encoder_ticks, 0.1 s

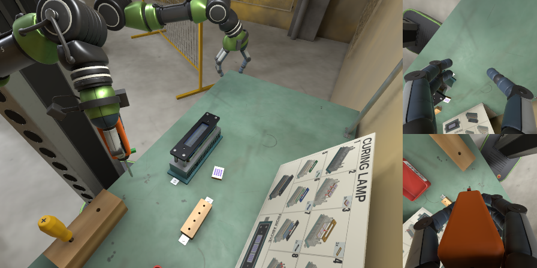R joints -16 -27 137 -38 -95 -117, 308 -224 268, -2 0 -100, -57 82 1, 36, tips 0 -26 144, 12 27 146, -12 27 146. L joints 3 -2 103 -13 -65 -159, 512 263 191, -2 -1 -100, 93 37 -2, 63, tips 0 41 145, 12 -39 146, -12 -39 146. Torso joints 839. Base. Camera 543 -471 622, -13 66 -74, 98 20 1
1863,1744,3605,1620,963,712,36,0,-26,144,12,27,146,-12,27,146,2078,2030,3219,1896,1311,240,63,0,41,145,12,-39,146,-12,-39,146,839,0,0,2048

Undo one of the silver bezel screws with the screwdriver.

1816,1792,3593,1676,1026,571,21,0,-4,136,12,9,141,-12,9,141,2077,2030,3219,1895,1311,240,63,0,41,145,12,-40,146,-12,-40,146,839,0,0,2048
